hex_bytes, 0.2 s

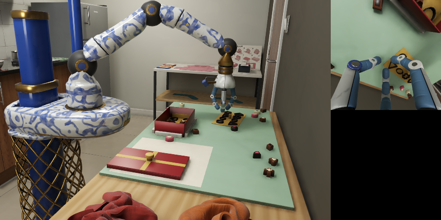R 252 314 1102, 2 100 6, 20 -6 98, 27, tips 0 -21 146, 19 10 147, -19 11 146. Base. Camera 424, 1 29 96, 100 -2 0

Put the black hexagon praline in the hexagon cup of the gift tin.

6397F091979C85998BCF1800800800800800800800800800800800800
